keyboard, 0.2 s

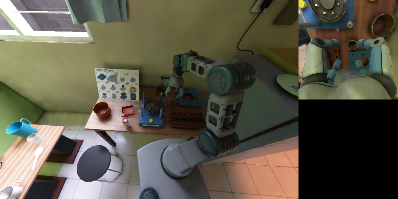R 175 577 512, 0 100 -1, 76 1 64, 78, tips 0 -49 158, 48 0 157, 0 48 158, -48 0 157. Base. Head -11 52. Camera 771, 0 79 61, 100 0 0

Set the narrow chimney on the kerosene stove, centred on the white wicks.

> d17 f39 w11 e3
